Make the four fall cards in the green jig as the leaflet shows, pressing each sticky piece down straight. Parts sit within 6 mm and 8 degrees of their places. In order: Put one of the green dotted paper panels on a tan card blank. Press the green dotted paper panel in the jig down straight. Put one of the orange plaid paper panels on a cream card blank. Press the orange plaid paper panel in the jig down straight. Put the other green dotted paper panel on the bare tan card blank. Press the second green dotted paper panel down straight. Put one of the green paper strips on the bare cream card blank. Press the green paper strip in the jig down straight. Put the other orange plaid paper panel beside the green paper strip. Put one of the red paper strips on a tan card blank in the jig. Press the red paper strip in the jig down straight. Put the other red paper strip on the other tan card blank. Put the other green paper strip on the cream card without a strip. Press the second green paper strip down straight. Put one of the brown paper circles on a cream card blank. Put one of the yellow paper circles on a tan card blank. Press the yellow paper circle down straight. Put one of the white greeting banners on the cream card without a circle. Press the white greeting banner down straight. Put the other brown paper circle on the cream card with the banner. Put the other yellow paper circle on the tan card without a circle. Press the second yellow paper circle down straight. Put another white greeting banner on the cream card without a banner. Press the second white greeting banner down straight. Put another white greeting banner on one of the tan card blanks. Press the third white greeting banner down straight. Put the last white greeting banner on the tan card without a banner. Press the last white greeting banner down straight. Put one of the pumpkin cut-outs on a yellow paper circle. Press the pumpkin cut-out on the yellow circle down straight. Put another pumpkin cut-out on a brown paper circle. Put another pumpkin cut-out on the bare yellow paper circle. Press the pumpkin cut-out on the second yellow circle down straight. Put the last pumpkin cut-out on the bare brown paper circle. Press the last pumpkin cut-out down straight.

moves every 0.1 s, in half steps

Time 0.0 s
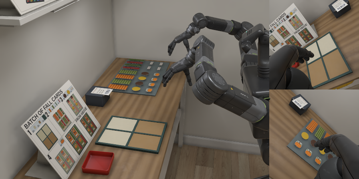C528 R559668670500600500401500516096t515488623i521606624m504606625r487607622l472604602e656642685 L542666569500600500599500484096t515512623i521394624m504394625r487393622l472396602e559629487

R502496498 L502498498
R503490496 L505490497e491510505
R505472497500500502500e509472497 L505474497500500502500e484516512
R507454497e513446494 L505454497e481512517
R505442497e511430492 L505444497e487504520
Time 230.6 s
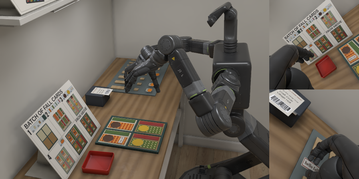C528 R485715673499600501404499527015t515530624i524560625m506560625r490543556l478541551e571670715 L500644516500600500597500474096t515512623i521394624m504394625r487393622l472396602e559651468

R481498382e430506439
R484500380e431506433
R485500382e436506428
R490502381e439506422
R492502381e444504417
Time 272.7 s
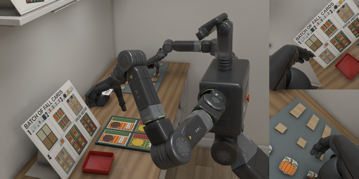C528 R519716704501600499404501526047t515516624i524578625m506578625r490541566l479539560e617663679 L469644485500600500591500458096t515512623i521394624m504394625r487393622l472396602e518651428

R541502615
R540502613502500502500e480500501
R534502596
R527498575
R516500541
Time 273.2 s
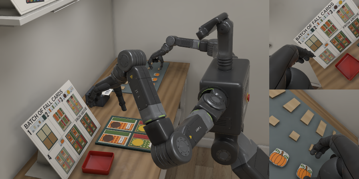C528 R528716731499600499404499526047t515516624i524578625m506578625r490541566l479539560e612664680 L469643485500600500591500458096t515512623i521394624m504394625r487393622l472396602e518651428

hold
R500498500
hold
hold
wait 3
R498496498
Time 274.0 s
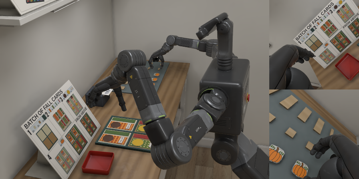C528 R529717734499600500404499526047t515516624i524578625m506578625r490541566l479539560e612664680 L469644485500600500591500458096t515512623i521394624m504394625r487393622l472396602e518651428

hold
hold
hold
R502518498
R502538498500502500500
R502554498
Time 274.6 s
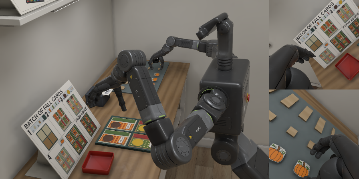C528 R529720734499600500404499527047t515516624i524578625m506578625r490541566l479539560e612665680 L469644485500600500591500458096t515512623i521394624m504394625r487393622l472396602e518651428

R500556498
R502548498
R502534498
R502516500
hold
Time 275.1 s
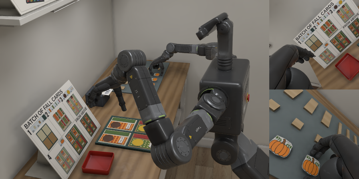C528 R529730734499600500404499527048t515516624i524578625m506578625r490541566l479539560e611669679 L469644485500600500591500458096t515512623i521394624m504394625r487393622l472396602e518651428

hold
Rt500504500i500497500m500497500
Rt500509500i500492500m500491500
Rt500513500i500488500m500488500
Ri500488500m500488500
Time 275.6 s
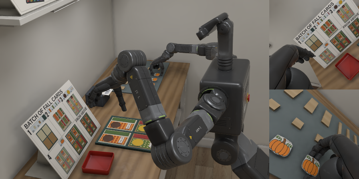C528 R530730734500600500404500527038t515518625i524571625m506571625r490541566l479539560e611669679 L469644485500600500591500458096t515512623i521394624m504394625r487393622l472396602e518651428

Rt500513499i500495500m500495500
Rt500505498i500499499m500499499
Rt500510498i499498499m500498498r500500499l500500499
Rt501515497i499496499m500496498r500500497l500500497
Rt501516497i499495499m500495498l501500497
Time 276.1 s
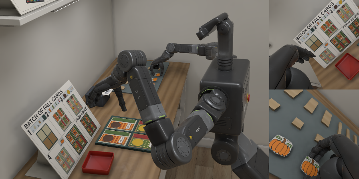C528 R530730734500600500404500527035t515518625i524568625m506568625r490541565l479539559e611669679 L469644485500600500591500458096t515512623i521394624m504394625r487393622l472396602e518651428

Rr500500497
Rr500500497l501501498
Ri499495499l500500498
Rr500500497l500500498
Rr499500497l500500498
R496492497
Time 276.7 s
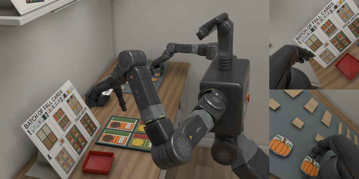C528 R530730734500600500404500527034t515519625i523568625m507568625r490540559l479540554e611669679 L469644485500600500591500458096t515512623i521394624m504394625r487393622l472396602e518651428

R496472497r500501497l500501498
R492446485
R489428466
R481422440i500494499m499494499r499501499l500501498
R475420423
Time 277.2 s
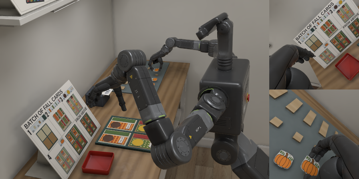C528 R527716726499600500404499527033t515520624i524569626m506568625r490542557l478541551e615665679 L469644485500600500591500458096t515512623i521394624m504394625r487393622l472396602e518651428

R471418413e524468500
R467418410t500513498i499493498m500494498r500501499
R468420406
R468424404
R469430400
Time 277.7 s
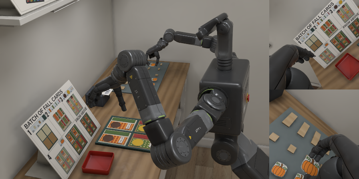C528 R519697703499600501404499527033t515520625i524568625m506568626r490543556l478542551e618659679 L469644485500600500591500458096t515512623i521394624m504394625r487393622l472396602e518651428

R469438396
R470448392
R472456389
R473464383
R474472381e462482500
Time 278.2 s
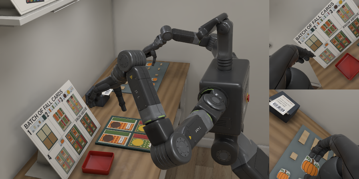C528 R512685675499600500404499527033t515520625i524568625m506568625r490543556l478542551e612656680 L469644485500600500591500458096t515512623i521394624m504394625r487393622l472396602e518651428

R474482379
R476490379
R478500377
R480502380
R480508378e427492491
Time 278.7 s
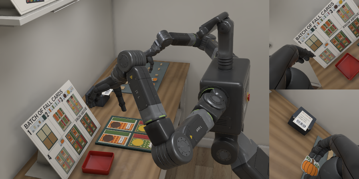C528 R506684645499600500404499527033t515520625i524568625m506568625r490543556l478542551e598654679 L468644485500600500591500458096t515512623i521394624m504394625r487393622l472396602e519650427

R482514378e418486483
R484522380
R486526381
R489536383
R491542385t502514498
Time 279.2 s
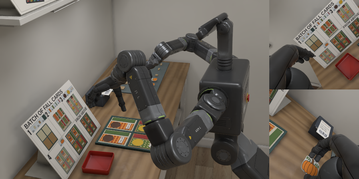C528 R503690618499600500404499527033t515520625i524568625m506568625r490543556l478542551e577653673 L468644485500600500591500458096t515512623i521394624m504394625r487393622l472396602e518651428

R492550390
R494556390e407516444
R498562394
R499564397
R499568401
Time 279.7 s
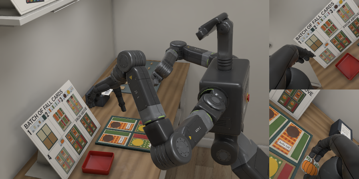C528 R501706589500600500404500527033t515520625i524569625m506568626r490543556l478542551e554658659 L468644485500600500591500458096t515512623i521394624m504394625r487393622l472396602e518651428

R500568405
R500560417e443536433
R501544439
R501524464
R502512484
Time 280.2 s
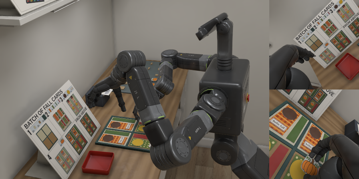C528 R501718573499600500404499527033t515520625i524569625m506568626r490543556l478542551e542666644 L468644485500600500591500458096t515512623i521394624m504394625r487393622l472396602e518651428

hold
hold
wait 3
R504498503
hold
hold
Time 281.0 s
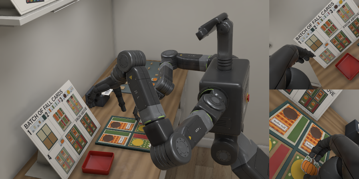C528 R501718573499600500404499527033t515520625i524569625m506568626r490543556l478542551e542667644 L468644485500600500591500458096t515512623i521394624m504394625r487393622l472396602e518651428

R502498502
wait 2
R502508500500494500500
R502520500500490500500
R504534501500488500500
R502536500500488502500t500513498
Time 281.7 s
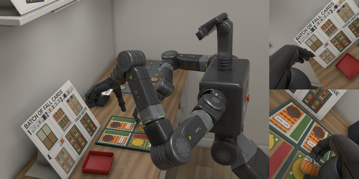C528 R501722573499600500402499522033t515520625i524569625m506568626r490543556l478542551e543669645 L468644485500600500591500458096t515512623i521394624m504394625r487393622l472396602e518651428

R502534500
R502526500t500510498i500495499m500495498
R502514500t500504500i500498500m500498500
Rt501500500i500501500m500501500
R502498502t501499500i500502500m500502500
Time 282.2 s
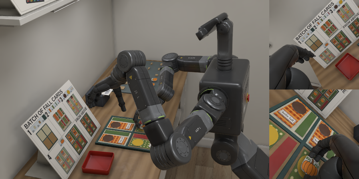C528 R501728573499600500402499519035t515519625i524569626m506569626r490543556l478542551e544672645 L468644485500600500591500458096t515512623i521394624m504394625r487393622l472396602e518651428

Rt501499500i500502500m500502500
Rt500498500i500503500m500502500
Rt500495500i500506500m500507500r500499501l500499501
Rt500496500i500506500m500507500r500497503
Rt500499500r500498506l500499504
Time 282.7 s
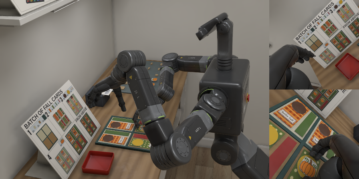C528 R501728573499600500402499519044t515515625i524574626m506574626r490542556l478541551e544672646 L468644485500600500591500458096t515512623i521394624m504394625r487393622l472396602e518651428

Rl501499504
R502498500500498500500r500500503l501499506
Rr500500502
Rt499501500r500500502l500499504
Rr500500502l500500502
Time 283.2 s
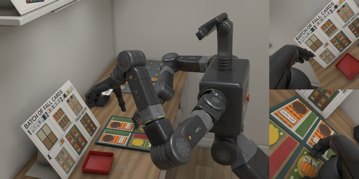C528 R501728573499600500402499518046t515516625i524577626m506577626r490540564l478539559e544672646 L468644485500600500591500458096t515512623i521394624m504394625r487393622l472396602e518651428

Rr500500502
Rr500500502
R506494501500500498500r500500502
R514484498499500496500e496486499
R527480494497500491500e494484497
R542486490498500490500
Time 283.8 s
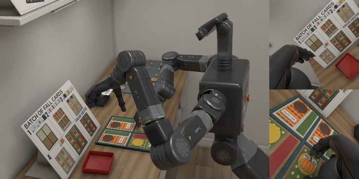C528 R505725572503600499402503518046t515516625i524577626m506577626r490540566l478539559e544670646 L468644485500600500591500458096t515512623i521394624m504394625r487393622l472396602e518651428

R542502492498500490500
R525514496499500494500
R508516499
R502510500
Rt500500499
Rm500501500
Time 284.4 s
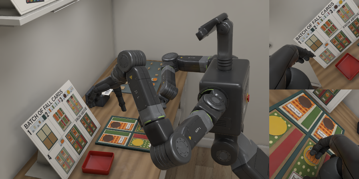C528 R509727571506600499402506518045t515516625i524577625m506577625r490540566l478539559e544672645 L468644485500600500591500458096t515512623i521394624m504394625r487393622l472396602e518651428

hold
R502500502i500502500
R501480504m500502500
R500456514
R498444542m500501500
R497450574500502500500i500499500m500499500e544460557
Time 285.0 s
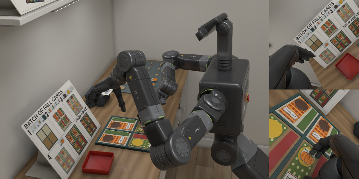C528 R508721574506600499402507518047t515516624i524578625m506579625r490540566l478539559e545668649 L468644485500600500591500458096t515512623i521394624m504394625r487393622l472396602e518651428

R495458598500502502500m500499500e566462575
R495460611e581466579
R497466617500502502500e592476577
R496468619e595478567
R498472617502502502500
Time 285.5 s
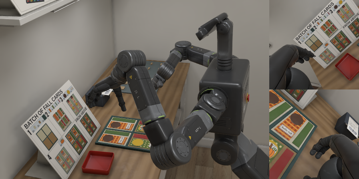C528 R507712600505600498402505520046t515516624i524578625m506578625r490540566l478539559e565661667 L468644485500600500591500458096t515512623i521394624m504394625r487393622l472396602e518651428

R500476619
R504482618
R508486621500502502500
R512492621e601494529
R514496623502502502500e592494520
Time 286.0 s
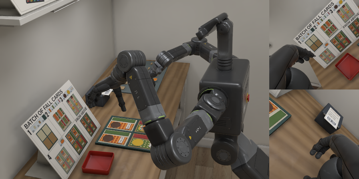C528 R507708627504600499402504521046t515516624i524578625m506578625r490540566l478539559e590659678 L468644485500600500591500458096t515512623i521394624m504394625r487393622l472396602e518651428

R514498619502502502500e587496515
R514500619
R516502620500502502500
R518504622500502502500
R521506618502502502500
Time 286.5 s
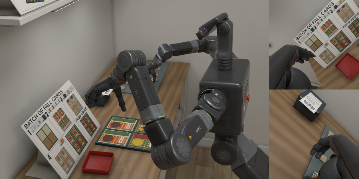C528 R511708659502600499403503522046t515516624i524578625m506578625r490540566l478539559e609659680 L468644485500600500591500458096t515512623i521394624m504394625r487393622l472396602e518651428

R521508616502502502500
R523510617
R527514617500502502500
R529516618502502502500
R529516616502502502500e523496497
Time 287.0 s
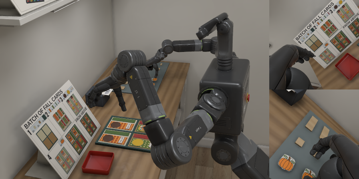C528 R517711688501600499403501523046t515516624i524578625m506578625r490540566l478539559e618661679 L469644485500600500591500458096t515512623i521394624m504394625r487393622l472396602e518651428

R531518614502502502500
R532518610
R528520593502502502500
R521514572
R512508540
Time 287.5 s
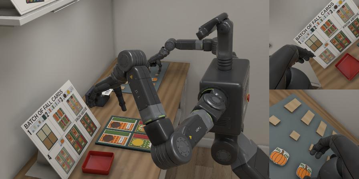C528 R524716713499600500403499525046t515516624i524578625m506578625r490540566l478539559e619661679 L469644485500600500591500458096t515512623i521394624m504394625r487393622l472396602e518651428

hold
hold
hold
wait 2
R500498498
hold
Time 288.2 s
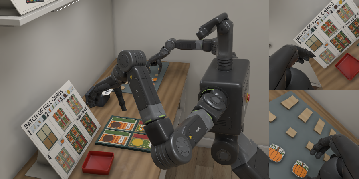C528 R524716715499600500403499525046t515516624i524578625m506578625r490540566l478539559e619661679 L469644485500600500591500458096t515512623i521394624m504394625r487393622l472396602e518651428

hold
hold
R498518498500502500500
R498538498
R498556498500504500500
R498556500
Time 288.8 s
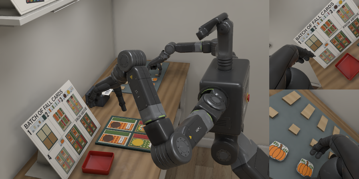C528 R524724714499600500404499527046t515516624i524578625m506578625r490540566l478539559e618663679 L469644485500600500591500458096t515512623i521394624m504394625r487393622l472396602e518651428

R500548498
R500534498
R500518498
hold
hold
Rt501502500i500497500m500497500
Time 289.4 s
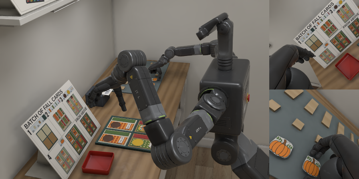C528 R524730714499600500404499527047t514516624i524578625m506578625r490540566l478539559e617665679 L469644485500600500591500458096t515512623i521394624m504394625r487393622l472396602e518651428

Rt501508500i500492500m500492500
Rt501511500i500488500m500488500
Rt500511500i500488500m500488500
Rt500512500i500495500m500495500
Rt501503499i499499499m500500499
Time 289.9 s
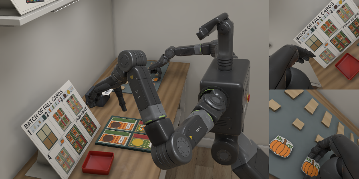C528 R524730714499600500404499527035t515518625i524567626m506568626r490540566l478539559e617665679 L469644485500600500591500458096t515512623i521394624m504394625r487393622l472396602e518651428

Rt501508498i499498498m500499498r500500498l501500499
Rt502513497i499496498m500496498r500500497l501500497
Rt501514498
Rr500500497
Ri500496500m500496499r500500497l500500498
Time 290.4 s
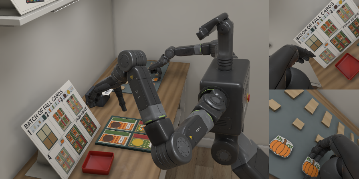C528 R524730714499600500404499527034t515518624i524567625m506568625r490540563l479540557e617665679 L469644485500600500591500458096t515512623i521394624m504394625r487393622l472396602e518651428

Ri500495500l500500498
Rm500495499r500500497l500501498
Rt501514498i499494499r500501497l500501498
R498492500
R498474498t502515498r500501498l500501498
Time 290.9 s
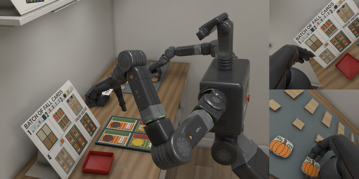C528 R524730714499600500404499527034t515518624i524567626m506567625r490540559l479541553e617665679 L469644485500600500591500458096t515512623i521394624m504394625r487393622l472396602e518651428

R492458487
R485454467
R474460442m499494498r500501499l500501499
R462468415t501512498e494488501
R453474398t500510499i499495499m500495499e479486503
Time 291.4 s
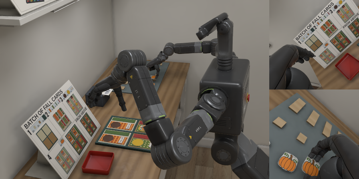C528 R519721704499600500404499527033t515519625i524567626m506568626r490542557l478542552e618662679 L469644485500600500591500458096t515512623i521394624m504394625r487393622l472396602e518651428

R448476389t501511498m500495498r499501499
R450480389t501513498i499494498m500494498
R450482387498500500500t501514497r499501499 L500498500
R449486385
R448488387
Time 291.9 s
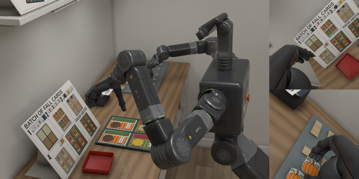C528 R506716676499600500404499527033t515519624i524567625m506568625r490542556l478542551e608661680 L469644485500600500591500458096t515512623i521394624m504394625r487393622l472396602e518651428

R448492387e428500495
R448494387e422496492
R449498385t500512498
R450500387t500510498i500495499m500495498
R449498385
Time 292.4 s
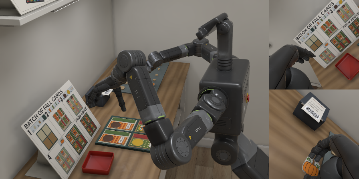C528 R493715648499600500404499527034t515519624i524567625m506568625r489543556l478542551e588662677 L468644485500600500591500458096t515512623i521394624m504394625r487393622l472396602e518651428

R450498387
R451500385i499496499e401502459
R450502387e404500453
R450502389e401502443
R450502389e405508435
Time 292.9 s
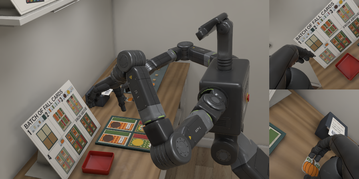C528 R481716620499600500404499527034t515519624i524567625m506568625r489543556l478542551e564663667 L468644485500600500591500458096t515512623i521394624m504394625r487393622l472396602e518651428

R450504387e408508427
R450504387e413506420
R452506390e420506415
R453504394e426506412
R459504407
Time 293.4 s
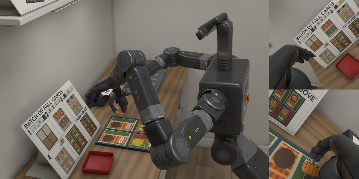C528 R468717592500600500404500527034t515519624i524567625m506568625r489543556l478542551e544665647 L468644485500600500591500458096t515512623i521394624m504394625r487393622l472396602e518651428

R470502431
R482500457
hold
hold
hold
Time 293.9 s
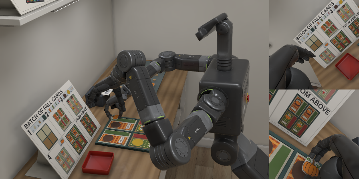C528 R463718582499600500404499527034t515519624i524567625m506568625r489543556l478542551e538666638 L468644485500600500591500458096t515512623i521394624m504394625r487393622l472396602e518651428

hold
R502498500
hold
hold
R504496503
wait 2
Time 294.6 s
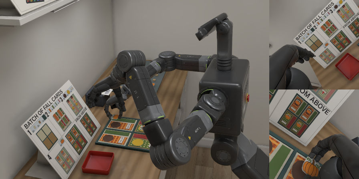C528 R464718582499600500404499527034t515519624i524567625m506568625r489543556l478542551e538666638 L468644485500600500591500458096t515512623i521394624m504394625r487393622l472396602e518651428

hold
R504520501500496500500
R504540499500494500500
R504550501
R502538500500498502500t501508499i500497499m500496499
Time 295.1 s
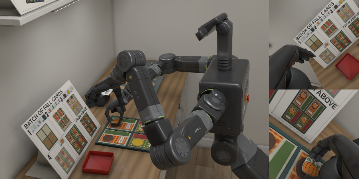C528 R464725582500600500403500524034t515519624i524567625m506568625r489543556l478542551e538670638 L468644485500600500591500458096t515512623i521394624m504394625r487393622l472396602e518651428

R502522500t500503500i500499500m500499500
Rt500499500i500501500m500501500
Rt500499500i500501500m500501500
Rt500498500i500502500m500502500
Rt500498500i500503500m500503500
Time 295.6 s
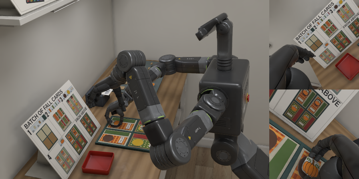C528 R464727582499600500403499524038t514517624i524570625m506570626r489543556l478542551e539671638 L468644485500600500591500458096t515512623i521394624m504394625r487393622l472396602e518651428

Rt500495500i500507500m500507500r500499501l500499501
Rt500497500i500507500m500507500r501497503
Rt501500500r500498506l500498503
Rt501503500r500499504l501498506
Rr500500503l501499504
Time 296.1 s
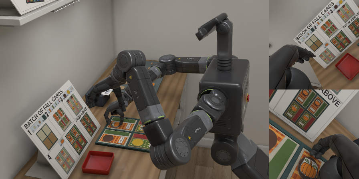C528 R464727582499600500403499524047t515515624i524577626m506577626r490540561l478540556e539672638 L468644485500600500591500458096t515512623i521394624m504394625r487393622l472396602e518651428

Rr500500502l500500503
Rr500500502l500500502
Rr500500502
Rr500500502
Rr500500502l501500501
R508494499500500498500r500500502e496486497
R516484498501500496500e498484502
R529480494499500494500l500499501e501486506
